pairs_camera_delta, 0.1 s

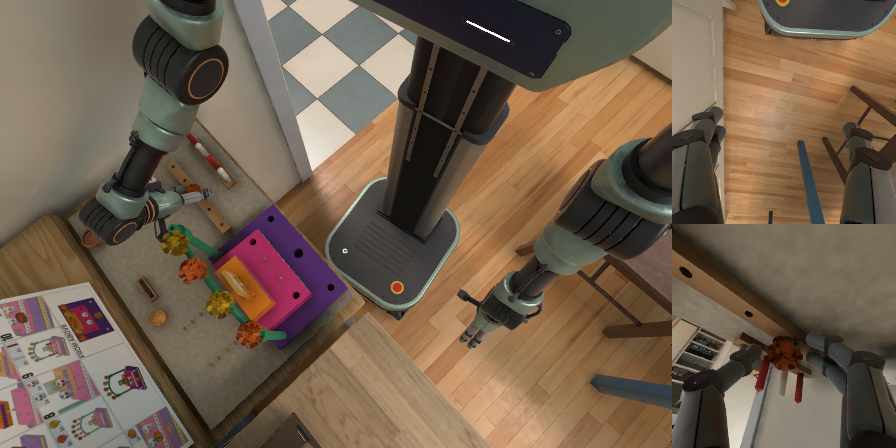R -339 -73 851, 26 -28 93, -96 3 28, 48, tips 0 -33 146, 12 32 146, -12 32 147. L 374 238 915, 19 34 92, 60 -79 17, 126, tips 0 75 145, 12 -74 147, -12 -74 147. Base. Camera 1592, -7 -30 -95

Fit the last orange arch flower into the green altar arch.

R: position x=+0 y=+0 z=+0 grip=-7 thumb thumb_x=+0 thumb_y=+6 thumb_z=+0 index index_x=+0 index_y=-5 index_z=+0 middle middle_x=+0 middle_y=-6 middle_z=+0 | L: position x=+0 y=+0 z=+0 rotation rx=-0.1 ry=+0.0 rz=+0.0 | base forward=+0 left=+0 turn_left=+0.0
